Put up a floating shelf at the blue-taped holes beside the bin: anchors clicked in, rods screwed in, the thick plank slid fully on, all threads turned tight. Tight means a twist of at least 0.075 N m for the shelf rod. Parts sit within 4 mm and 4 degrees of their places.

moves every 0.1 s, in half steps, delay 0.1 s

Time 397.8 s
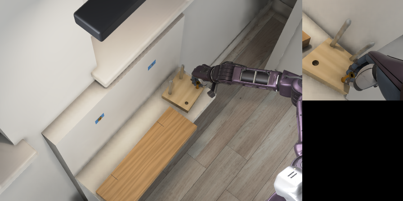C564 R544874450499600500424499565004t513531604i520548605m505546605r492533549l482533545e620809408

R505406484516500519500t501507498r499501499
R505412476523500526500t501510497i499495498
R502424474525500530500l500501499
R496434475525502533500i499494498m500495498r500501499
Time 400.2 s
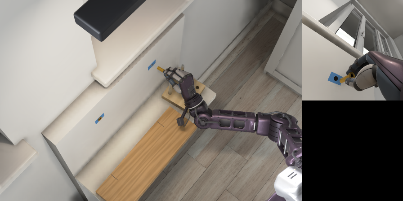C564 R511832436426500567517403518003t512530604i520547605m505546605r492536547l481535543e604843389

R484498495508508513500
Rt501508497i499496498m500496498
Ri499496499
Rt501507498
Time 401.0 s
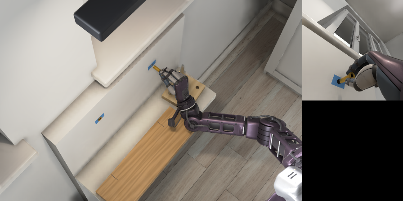C564 R509832437428494570523404515004t513530604i520547605m505546605r492536547l481535543e598844388

R491498506
R491498506t500509497
R491498506
R489498505
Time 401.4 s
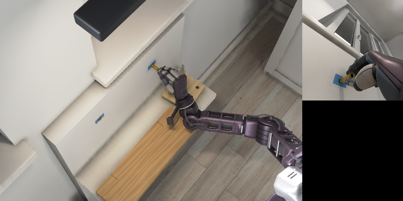C564 R507832438428494569522404515004t512530604i520547605m506546605r492536547l481535543e597844388

R489500505
R491500506
R491498506
R491498506
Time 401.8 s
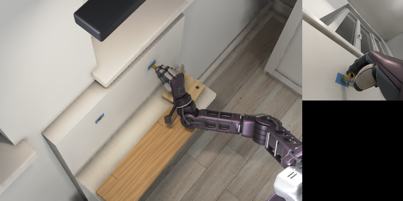C564 R505832439428494569522404515004t512530604i520547605m506546605r492536547l481535543e594843389

R491498506
R491500506
R491498506
R492498504
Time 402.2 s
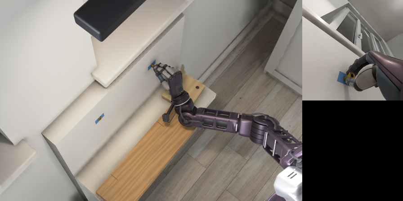C564 R503832441428494569522404515004t512530604i520547605m506546605r492536547l481535543e592842389

R493498503
Rt502509498i499496499m499495498
hold
hold
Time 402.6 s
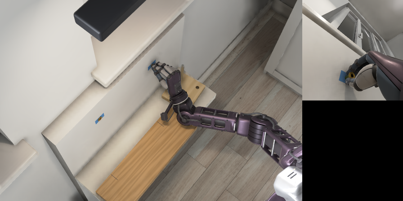C564 R502832442428494569522404515004t513531604i520548605m505546605r492536547l481535543e591842389

Rt501507498i499496499m500496499
Rt500503499i500498499m500498499
Rt499500500i500499500m500500499
Rt500498500i500502500m500502500
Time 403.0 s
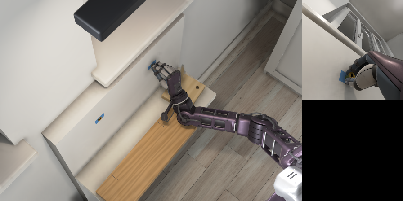C564 R502832442428494569522404515005t513530605i520548605m505547605r492536547l481535543e591842389

Rt500496500i500504500m500504500
Rt500492500i500509500m500510500r500500501l500500501
Ri500508500r500497503l501498502
Rt500496500i500505500r500499503l501498504
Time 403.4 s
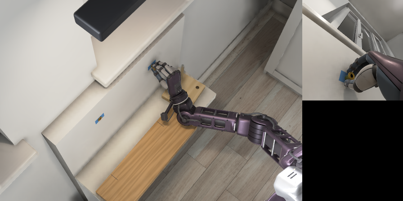C564 R502832442428494569522404515020t512523605i520555606m505555605r492536548l481534544e591842389

Rm500502500r500498505l500499503
Rl500500502
Rr500499504l500501503
R504498495500498497500r500500502
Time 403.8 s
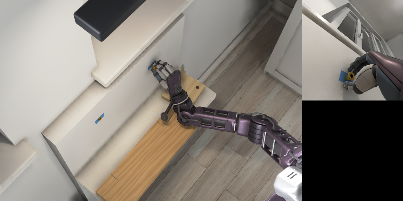C564 R502832442428494569522404515022t512522605i520557606m505557605r492534553l482533547e591842389

R511498491496494495500r500500502l500500501
R517498487495492494500m501500500l501499502
R518496486495490494500
R514496488l500500501
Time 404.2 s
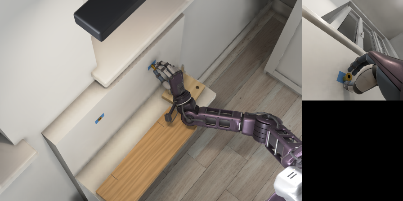C564 R505832440425499566518403519022t512522605i520557606m505557605r492534555l482533550e597842390

hold
hold
hold
Rt500506500i500494500m500495500
hold
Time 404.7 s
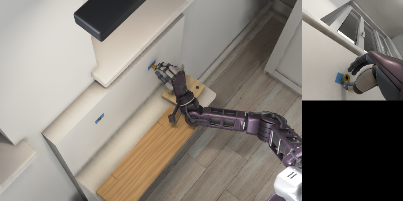C564 R506832439424500565517403520022t512522605i520557606m506557605r492534555l482533550e599842390

Ri500494500m500495500
Rt500505500i500494500m500495500
Rt500505500m500495500
Rt500501500i500498500m500499500
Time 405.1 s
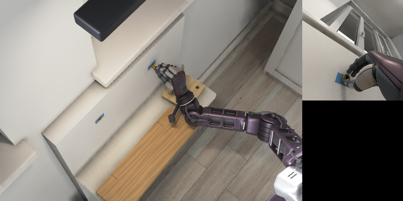C564 R506832439424500565517403520008t512529605i520549606m506550605r492534555l482533550e599842390

Rt501506498i499496499m499497499r500500499
Rt500501500i500499500m500498500r499500500
Rt500501500m500498500
R492500504i500501500r500500501
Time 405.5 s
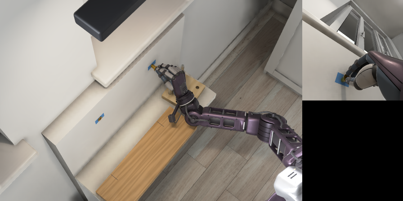C564 R506832439424500565517403520001t513533604i520546606m505547605r491534555l482533550e599842390

R483498510
R481498513
R483498510
R486500509
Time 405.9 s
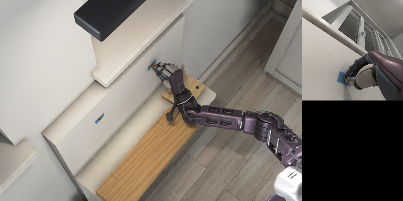C564 R503832441424500565517403520002t513532604i520547605m505547605r492534556l482533550e595841391

R487498508
R486500509
R483500513m500501501
R482502514
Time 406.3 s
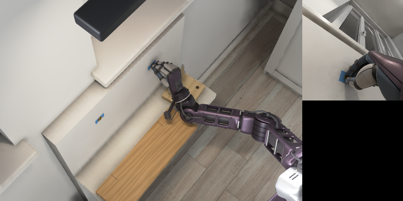C564 R502831442424499565517403519001t512531604i519546605m505545604r492534556l482533550e593841391

R483502513i501501501m500502502
Ri501502501
Rt500501500
Rm500503503
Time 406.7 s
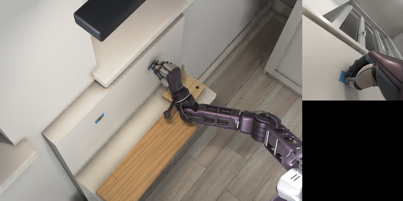C564 R502831442424499565517403519001t512531604i520546605m505545604r492534556l482533550e592841391

R492502504t500488500i502515500m500516503
R509502491t501486500i502517500m500519503
R529502477498498496500t501484500i501516499m500521502
R551500460495498489500t500494500i499506499m500513501
R555502461490496480500t499500500i498498500m500499499
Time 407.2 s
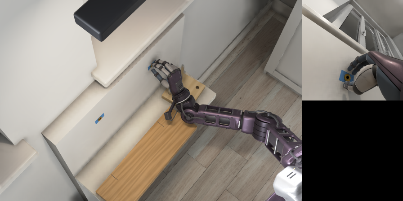C564 R505832440424502564515403521032t513518604i522562605m505564606r492534556l482533550e601842391

R540506475486496472500t500503500m500494499
R523508492483494465500m500493499e560478516
R516510499483494463500i500498500e551470522
R514508501483494463500e544464525
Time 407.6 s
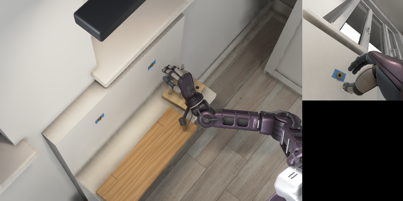C564 R512834436424523561496405531026t513520604i520559605m505559605r492534556l482533550e614839393

R514508501483494463500e537460527
R514508501483494463500e532452531
R514510501481494461500e528444533
R514512501480494463500e523440534
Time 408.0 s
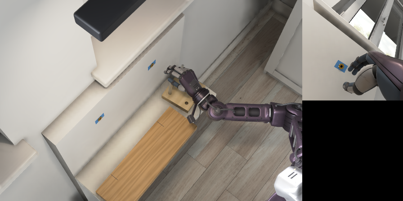C564 R515837436431548554471413541025t513520604i520558605m505558605r492534556l482533550e620830398

R514512501480496463500
R513512502480496463500
R509514504478494462500
R505518506478494462500
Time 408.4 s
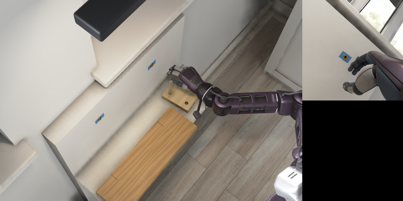C564 R518840437444570544451429550025t513520604i520558605m505558605r492534556l482533550e622820404

R502522511477496464500
R498526513477498464500
R495530516476498465500
R491532519476498465500
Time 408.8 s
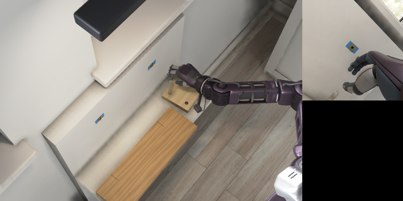C564 R519845439462587531434451557025t513520604i520558605m505558605r492534556l482533550e618813408

R488534521476498468500
R487530518477498474500
R491524513482500480500
R494514508489500487500
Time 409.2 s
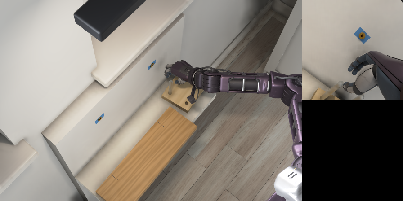C564 R518852443480597516426475562025t513520604i520558605m505558605r492534556l482533550e610810410

hold
R498500499
hold
hold
hold
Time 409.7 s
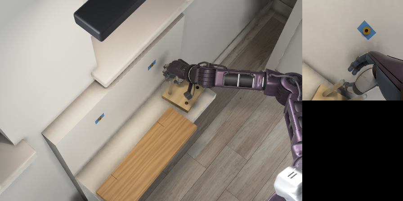C564 R517854444484598513425479563025t513520604i520558605m505558605r492534556l482533550e608809410

hold
hold
R501498496
hold
R500498497
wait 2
R500512497496500495500
R498524499490500490500
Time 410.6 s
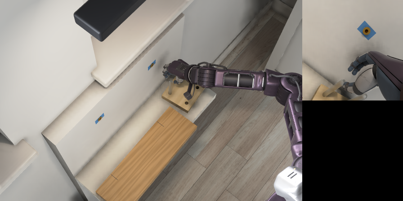C564 R517854443485598513425480563025t513520604i520558605m505558605r492534556l482533550e608809410

R498536499489500487500
R497540500491500489500e478502499
R497546498493500490500
R498544499493500493500
